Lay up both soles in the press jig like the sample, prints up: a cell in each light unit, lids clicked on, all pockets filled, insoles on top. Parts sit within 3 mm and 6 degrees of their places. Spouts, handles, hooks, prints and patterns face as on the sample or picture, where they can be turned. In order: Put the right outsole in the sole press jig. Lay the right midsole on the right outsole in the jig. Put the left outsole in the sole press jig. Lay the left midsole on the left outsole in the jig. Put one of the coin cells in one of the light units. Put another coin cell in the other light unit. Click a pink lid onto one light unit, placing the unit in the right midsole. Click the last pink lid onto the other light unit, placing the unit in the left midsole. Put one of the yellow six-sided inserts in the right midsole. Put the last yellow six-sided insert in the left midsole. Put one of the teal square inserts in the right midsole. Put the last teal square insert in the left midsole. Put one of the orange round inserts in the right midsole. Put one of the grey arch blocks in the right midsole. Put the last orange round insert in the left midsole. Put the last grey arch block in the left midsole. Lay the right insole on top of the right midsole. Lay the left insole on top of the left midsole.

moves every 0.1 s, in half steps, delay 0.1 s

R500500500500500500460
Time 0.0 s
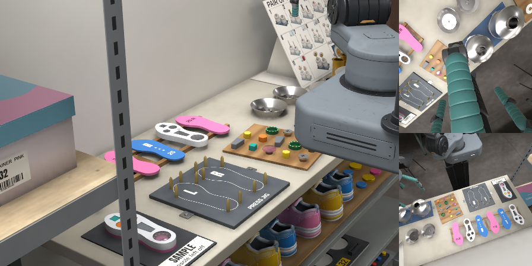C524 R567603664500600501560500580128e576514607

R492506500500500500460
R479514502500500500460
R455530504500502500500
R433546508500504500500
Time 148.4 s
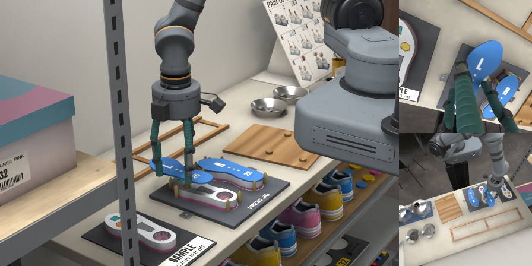C524 R487667569499600501452499588069e519543575

R544518484
R516522494
R500516500
hold
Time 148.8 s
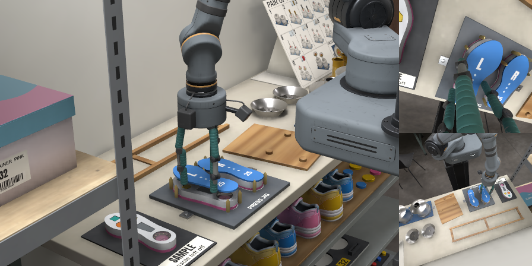C524 R498670565500600500452500588069e523543572

hold
hold
R499510498500498500500
R497520495
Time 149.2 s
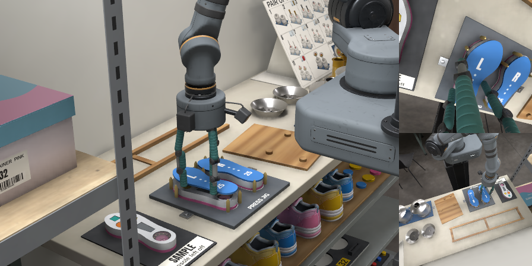C524 R498671566500600500452500588069e523544572

R499520496
R501514498500500500510
R500508500
hold
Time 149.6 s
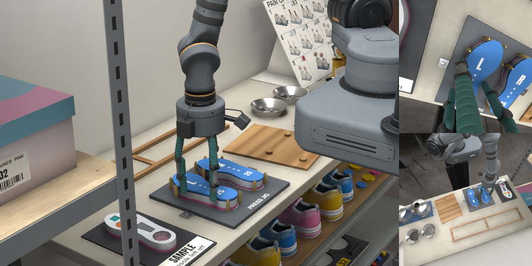C524 R498674565500600500451500587069e521546571

hold
hold
hold
R500482500
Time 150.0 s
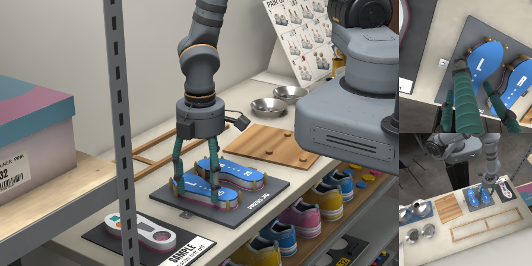C524 R498675565501600500451500587079e521547571

R500460500500500500531
R502434499
R505414495
R508408494
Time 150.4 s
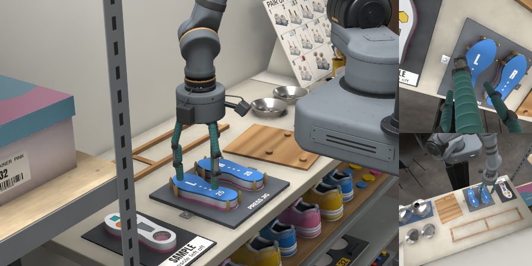C524 R498664565500600500451500587086e524540572

R508418494
R508442494
R505464497
R502484499
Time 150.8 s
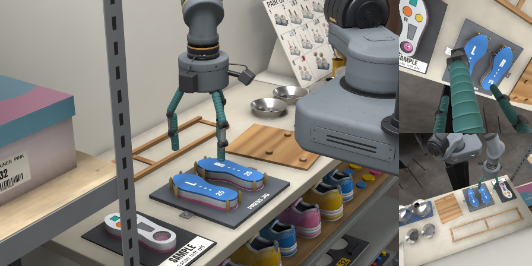C524 R499649563500600500451500587110e534529573

hold
hold
hold
hold
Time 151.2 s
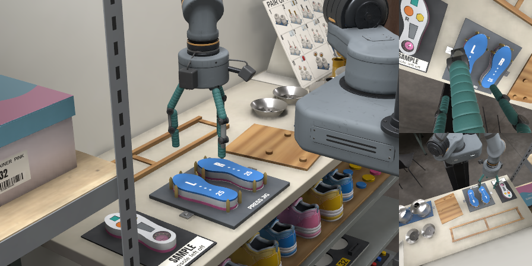C524 R499648563500600500451500587110e535528574

hold
hold
hold
hold
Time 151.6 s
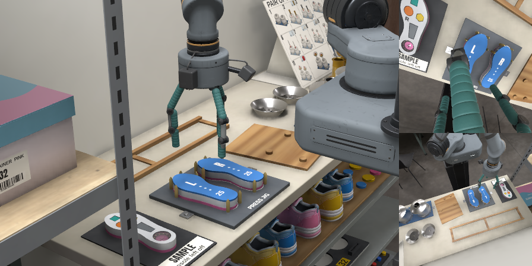C524 R499648563501600500451500587110e535528574

hold
hold
hold
hold
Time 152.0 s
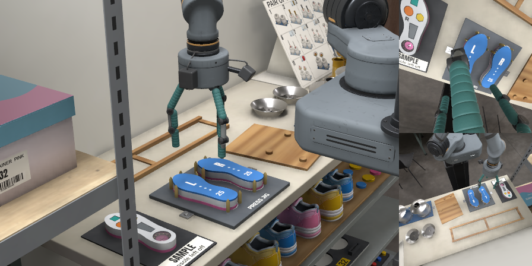C524 R499648563501600500451500587110e535528574

done
